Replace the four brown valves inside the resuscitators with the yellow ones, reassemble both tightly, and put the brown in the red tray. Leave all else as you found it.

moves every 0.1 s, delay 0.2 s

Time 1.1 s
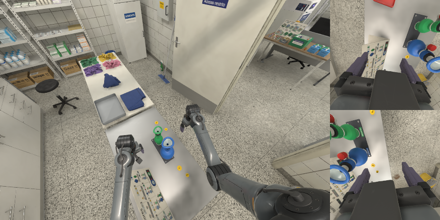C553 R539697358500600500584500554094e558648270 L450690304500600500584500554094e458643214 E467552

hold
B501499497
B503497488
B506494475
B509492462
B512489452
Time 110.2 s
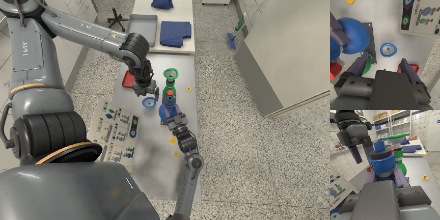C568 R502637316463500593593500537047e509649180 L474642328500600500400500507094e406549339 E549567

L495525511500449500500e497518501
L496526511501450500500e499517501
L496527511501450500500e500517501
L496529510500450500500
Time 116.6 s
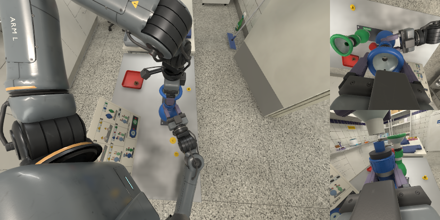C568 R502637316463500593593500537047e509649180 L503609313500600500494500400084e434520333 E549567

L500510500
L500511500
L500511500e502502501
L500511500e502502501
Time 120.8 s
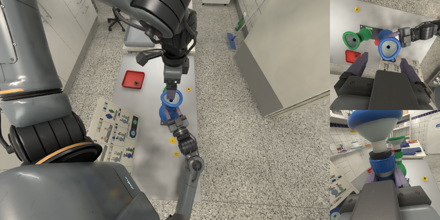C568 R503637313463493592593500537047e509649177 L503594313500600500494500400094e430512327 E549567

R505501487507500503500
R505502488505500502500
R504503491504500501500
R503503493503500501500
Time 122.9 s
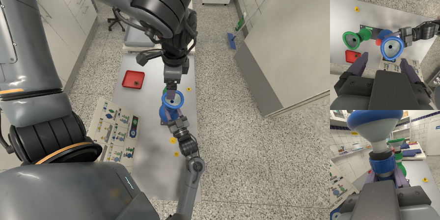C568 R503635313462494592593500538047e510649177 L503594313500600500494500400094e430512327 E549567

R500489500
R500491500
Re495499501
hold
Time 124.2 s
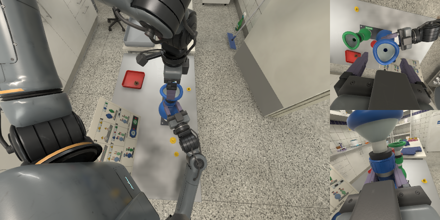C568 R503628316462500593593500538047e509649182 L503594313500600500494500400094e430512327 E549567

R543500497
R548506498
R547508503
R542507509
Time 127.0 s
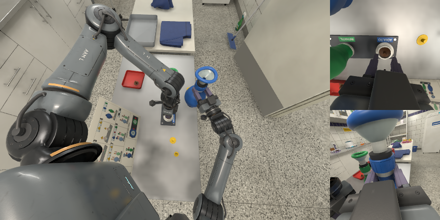C568 R539627335463500593593500537047e538639203 L503669313499600500478500403038e449561345 E549567

hold
hold
hold
L501509500
L501518500
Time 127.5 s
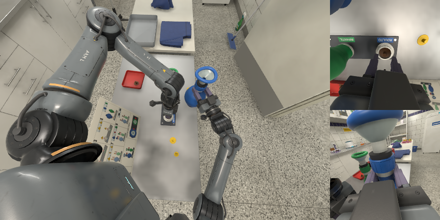C568 R539627335463500593593500537047e538639203 L503669313500600500478500403038e448562345 E549567

L501517500
L500511500
L500508500
L500506500
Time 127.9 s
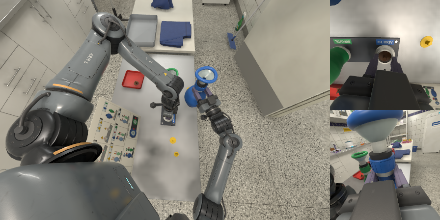C568 R539627335463500593593500537047e538639203 L503675313500600500478500403038e450565345 E549567

hold
L500501501
L500500501500500500462
hold
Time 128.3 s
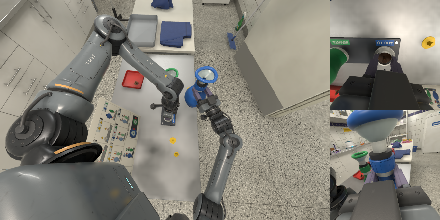C568 R539627335463500593593500537047e538639203 L503677313500600500478500403038e450567345 E549567

hold
L501500500
hold
hold
hold
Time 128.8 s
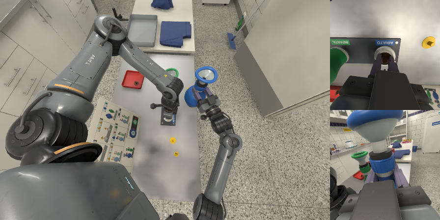C568 R539627335463500593593500537047e538639203 L503677313500600500478500403015e451567345 E549567

hold
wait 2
L500491501
L499482501
Re501500500 L496477504e490484502
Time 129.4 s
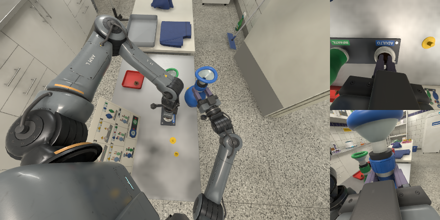C568 R539627335463500593593500537047e538639203 L503677313499600500478500403011e451567345 E549567

Re497500502 L491476509500499500500e483483502
L481479520500498500500e469485503
L470483530500498500500
L462488538500498500500
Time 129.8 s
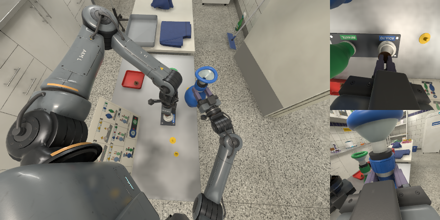C568 R539627335463500593593500537047e537639203 L499666318500600500479500402011e441560346 E549567

L458492541500498500500
L457496542500497500500e442509491
Re500500500 L457498543500497500500
L456499543501497501500
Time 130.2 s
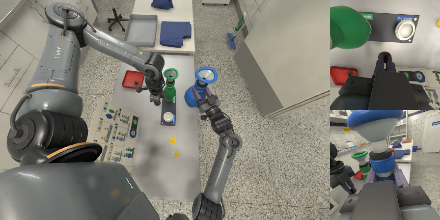C568 R539627335463500593593500537047e537639203 L483662332500600500482500402011e422559345 E549567

L457500543501497501500
L457502543500496500500
L457501543500496500500
L457503543501497501500
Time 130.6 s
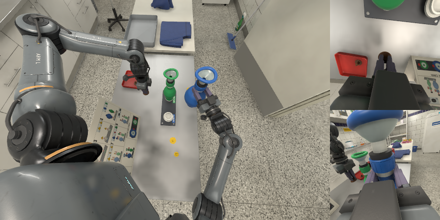C568 R539627335463500593593500537047e537639203 L464662351500600500487500401011e401562339 E549567

L458504543501497501500
L458507543501497500500
L458510541500497500500
L463513536
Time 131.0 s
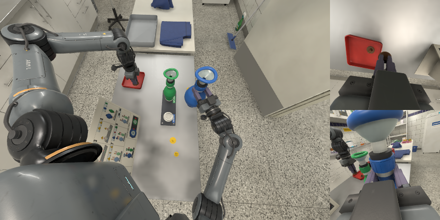C568 R539627335463500593593500537047e537639203 L445664370500600500492500400011e390566333 E549567

L471516530501499500500
L483520519501499500500
L492521509
L498516503
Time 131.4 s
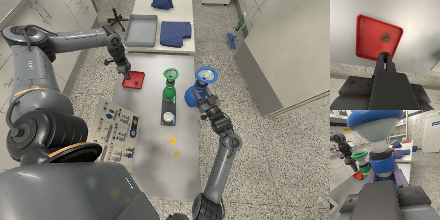C568 R539627335463500593593500537047e537639203 L430670384500600499494499400011e389567333 E549567

L500510501
L500504500
L500501500
hold
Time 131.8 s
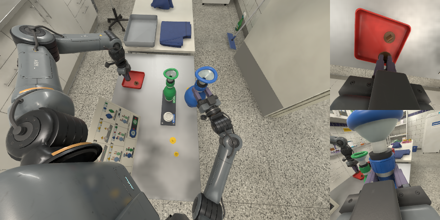C568 R539627335463500593593500537047e537639203 L428676386500600500495500400011e392568335 E549567

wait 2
L500511500
L499522500
L500521499
L500514500
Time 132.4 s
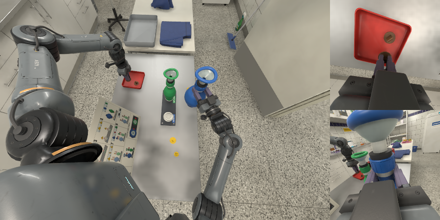C568 R539627335463500593593500537047e538639203 L428678386500600500495500400011e393568335 E549567

L500509501
L500507501500500500523
hold
L500501500
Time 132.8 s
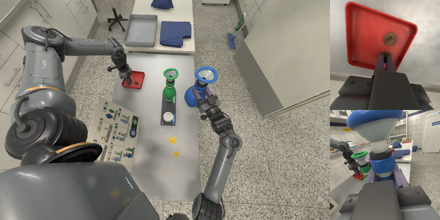C568 R539627335463500593593500537047e537639203 L428686386500600500495500400011e396570337 E549567

hold
hold
hold
hold
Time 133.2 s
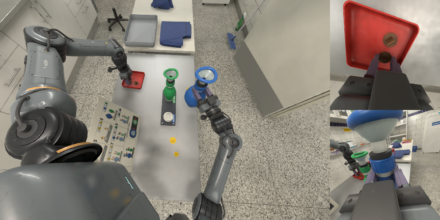C568 R539627335463500593593500537047e537639203 L428687386500600500495500400034e397570337 E549567

hold
L500491500
L501482500500500500504
L502475500
L506472497500501500500
L517475492500502500500
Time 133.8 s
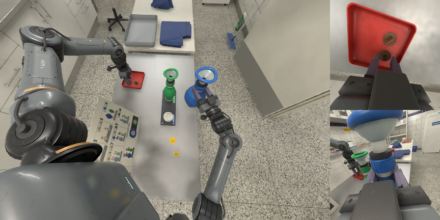C568 R539627335463500593593500537047e537639203 L428683386500600500495500400034e394569336 E549567

L528482486500503500500
L541492479500504500500
L549500473500505500500
L551504468500506500500
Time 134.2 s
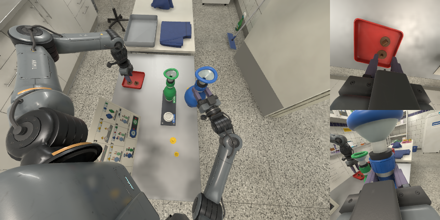C568 R539627335463500593593500537047e538639203 L435672382500600500492500400038e391568334 E549567

L549504464500506500500
L544503459499507500500
L540500456499507500500
L536498452500507500500
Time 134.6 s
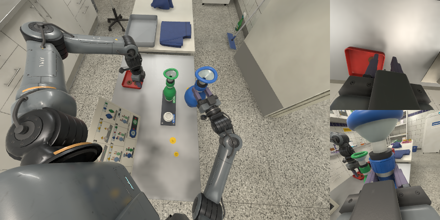C568 R539627335463500593593500537047e537639203 L459673366500600501482501402038e402568340 E549567

L534497450500507500500e523499508
L532497449500507500500e528496509
L531496449500507500500
L529495447499507500500
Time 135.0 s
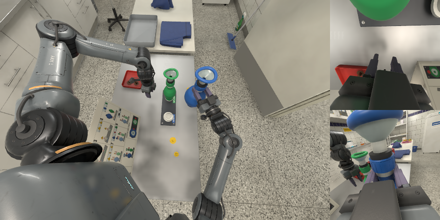C568 R539627335463500593593500537047e538639203 L473672348500600500473500404038e409568342 E549567

L528494446499507500500
L527494446499507500500
L526495446500507500500e550500502
L526496446500507499500
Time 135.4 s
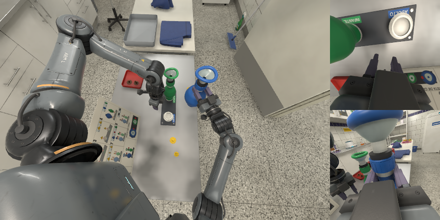C568 R539626335463500593593500537047e538639203 L486669324500600500463500407038e425567346 E549567

L526497446499507500500
L526500445499506500500
L526502446500506500500e561508484
L522507453500505500500e555509480
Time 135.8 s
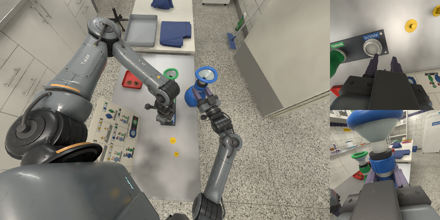C568 R539627335463500593593500537047e538639203 L498668300500600500453500412038e448569345 E549567

L519512463500503500500
L511518477500502500500
L505520489
L501516496499501500500
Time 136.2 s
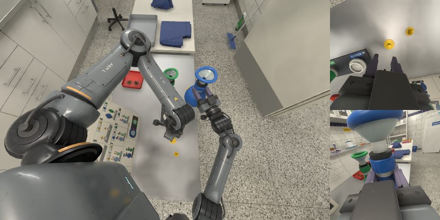C568 R539627335463500593593500537047e537639203 L508672279500600501447500415038e475576335 E549567

L500509500
L500504501
hold
hold
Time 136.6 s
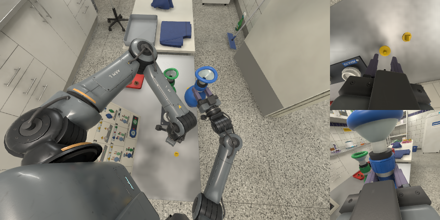C568 R539627335463500593593500537047e538639203 L509678277499600500446500416038e475579334 E549567

hold
hold
L502509500
L503517498
L502517498
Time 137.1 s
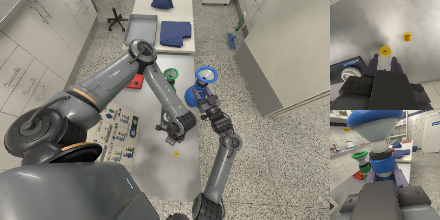C568 R539627335463500593593500537047e538639203 L509679277500600500446500416038e475579334 E549567

L502513500
L500510500
L500507500
L500503500
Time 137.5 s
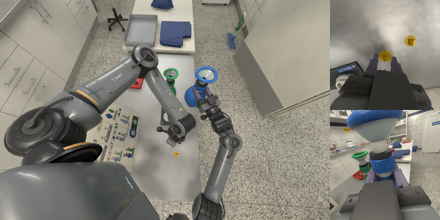C568 R539627335463500593593500537047e538639203 L510686276499600500446500416038e476584333 E549567

hold
L500500501500500499462
hold
hold
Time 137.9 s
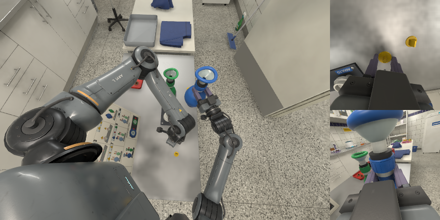C568 R539627335463500593593500537047e537639203 L510687276500600500446500416038e476585333 E549567

hold
hold
hold
hold
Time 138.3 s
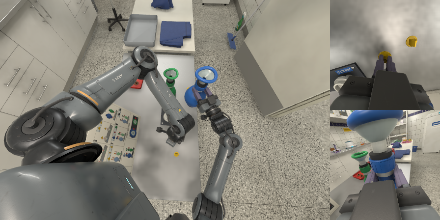C568 R539627335463500593593500537047e537639203 L510687276500600500446500416011e475585333 E549567

hold
L500492500
L500483500e502487502
L500476503e502480503
L500472506e498479505
L498471516e486480511
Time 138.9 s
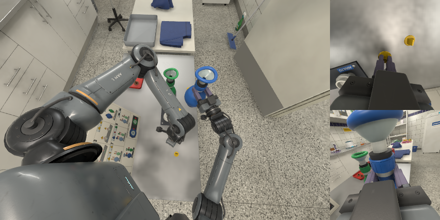C568 R539627335463500593593500537047e538639203 L510684276501600500446500416011e476583333 E549567

L495472529e474478516
L492474542
L491477550
L490483552
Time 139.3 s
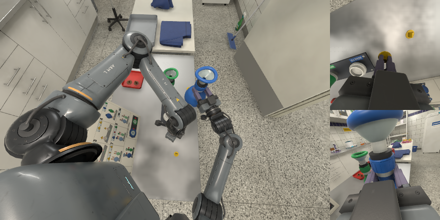C568 R539627335463500593593500537047e537639203 L509671283501600500446500416011e470573338 E549567

L491489549
L493499540
L495507529e485497503
L497515516e495503500
